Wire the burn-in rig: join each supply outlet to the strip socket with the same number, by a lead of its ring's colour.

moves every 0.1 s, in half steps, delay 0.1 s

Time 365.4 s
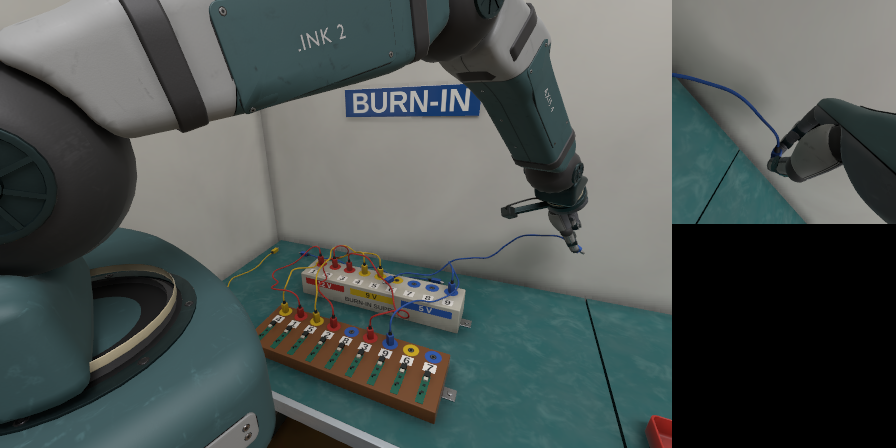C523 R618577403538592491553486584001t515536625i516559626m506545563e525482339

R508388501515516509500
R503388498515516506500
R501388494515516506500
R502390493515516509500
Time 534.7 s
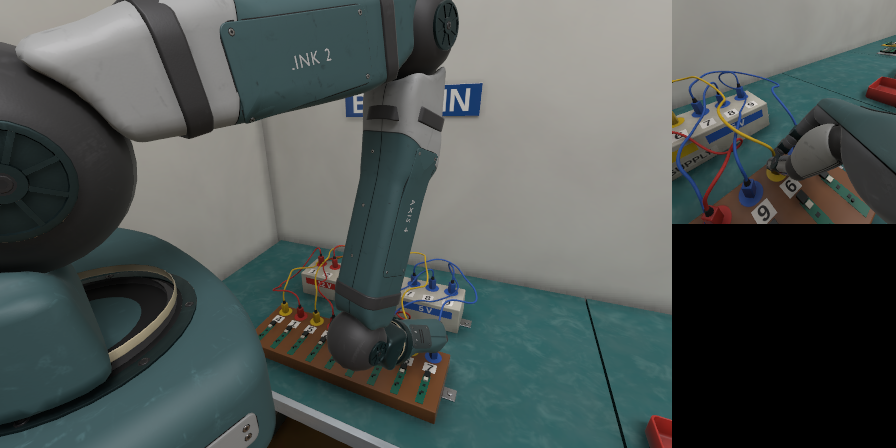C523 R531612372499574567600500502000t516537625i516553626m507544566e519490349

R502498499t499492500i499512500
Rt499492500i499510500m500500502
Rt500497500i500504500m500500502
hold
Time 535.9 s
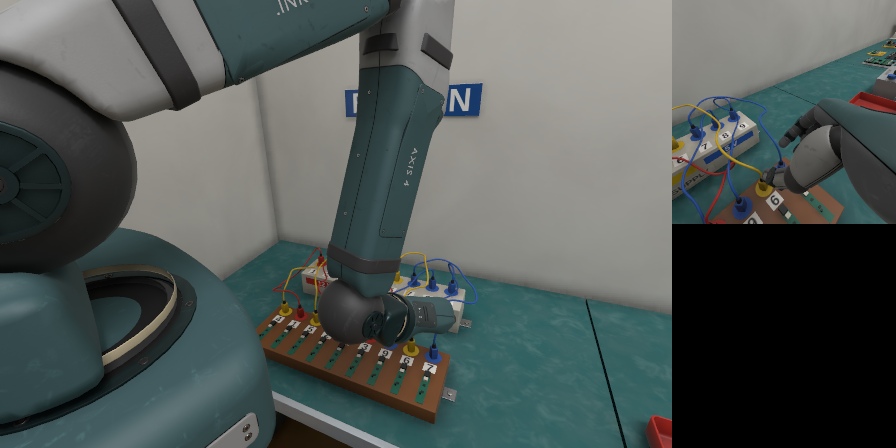C523 R531591365502576565600499499036t515512625i515583626m507543574e516468341

R500438503477482493500i500523497
R501450504474480495500i501511498
R502454506472478496500
R502456506474478495500
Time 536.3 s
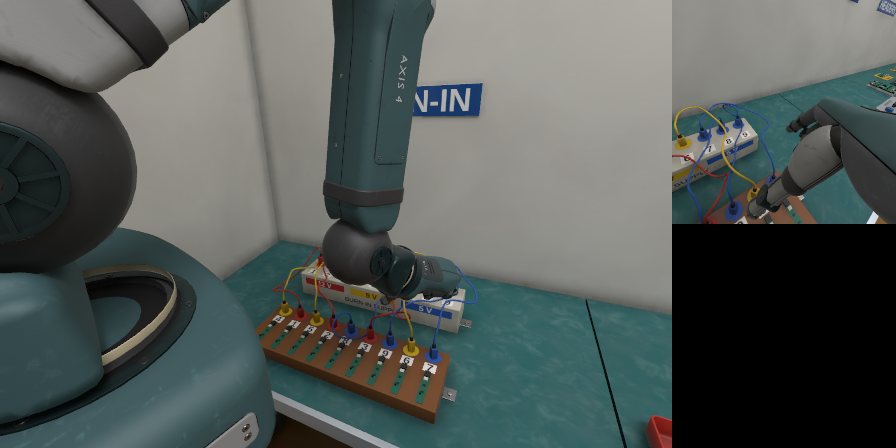C523 R531580365497586550599496513070t515488623i515604624m507543574e506449333

R505456506475476494500
R511456507477476490500
R515458509477476487500
R520462510477476487500
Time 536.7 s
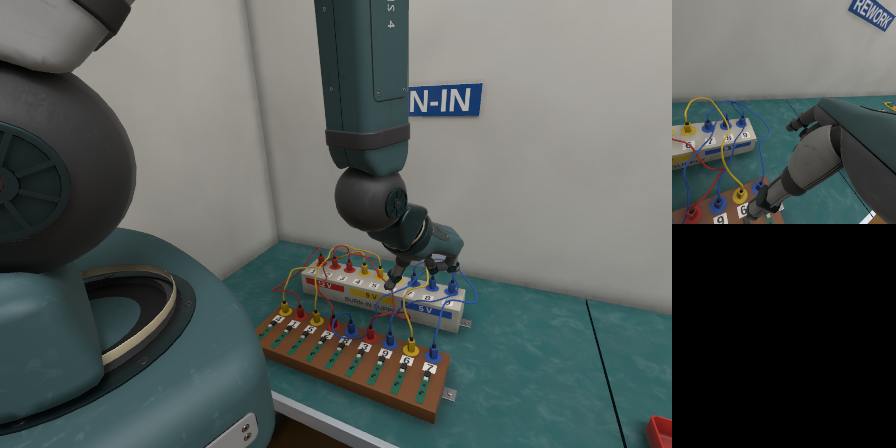C523 R533571366496594534595493531071t515488623i516605624m507543574e497438325

R525464513477476490500
R531468514474476492500
R537470515474474492500
R538470516475474494500
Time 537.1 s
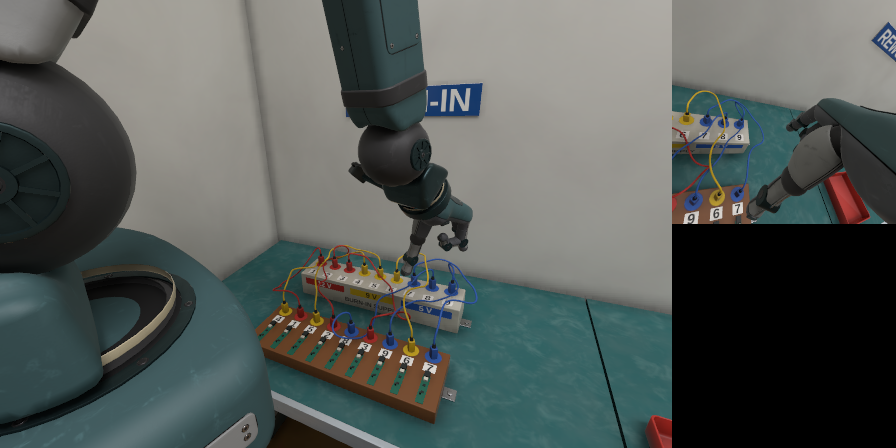C523 R539565368497599516587495549071t515488623i516605624m507543574e491434320

R538472516478476494500
R533476513481478495500
R525484509485484497500
R514492505493490498500
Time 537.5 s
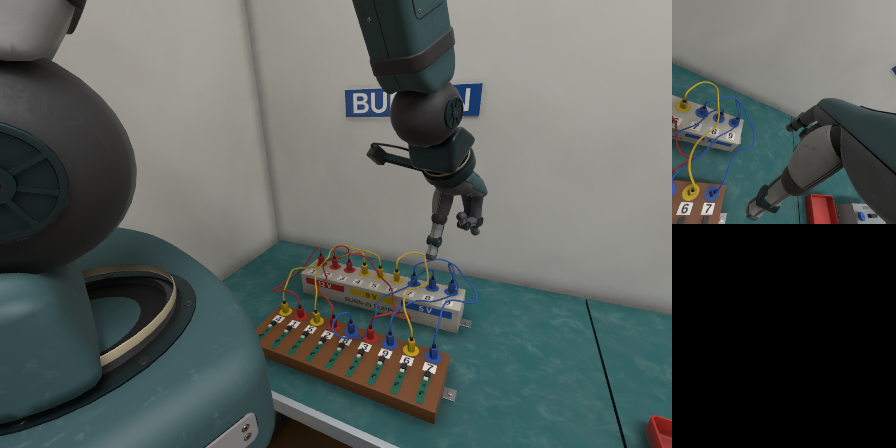C523 R546560370500600501578500563071t515488623i516605624m507543574e490433319

R506498501
R502498499500500500500
R500500500
hold
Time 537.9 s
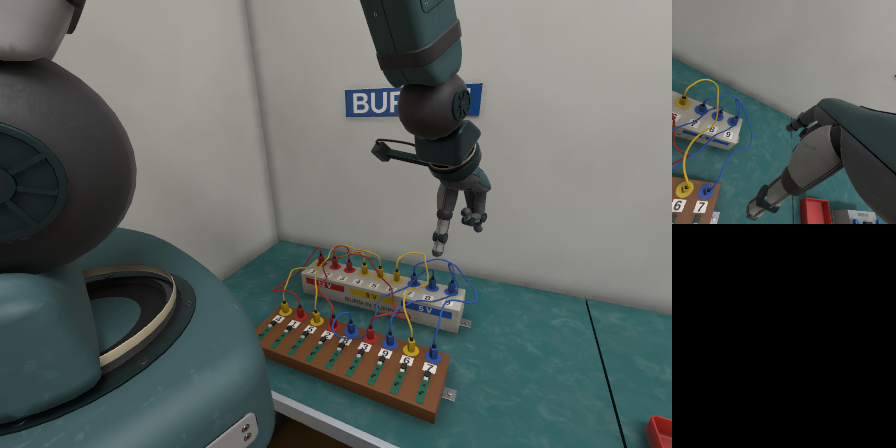C523 R547559370500600500577500564071t515488623i516605624m507543574e490433319

hold
hold
R487504503498490494500t500516501i499488501
R472510504495480491500
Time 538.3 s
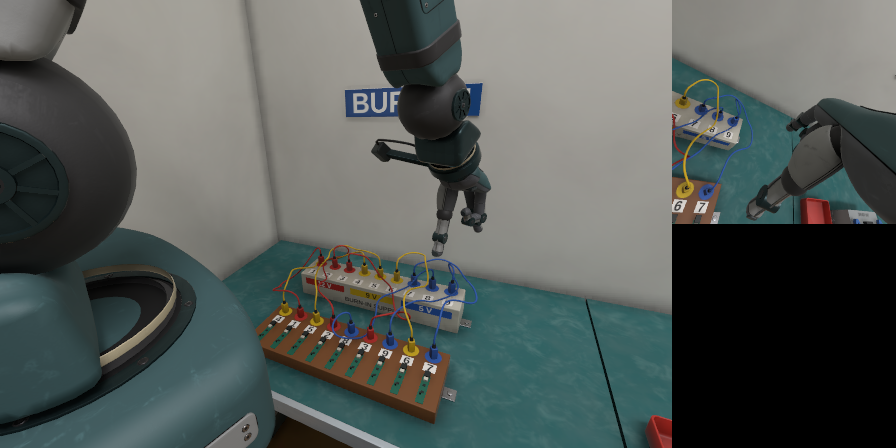C523 R546560370501600499575499566065t515492624i515601625m507543574e490433319

R459514506493474488500t500513500i500487500
R453516508492468483500t500511500i500488500
R451518508491466482500t500514500i500487500
R451518508492466483500t500514500i500487500
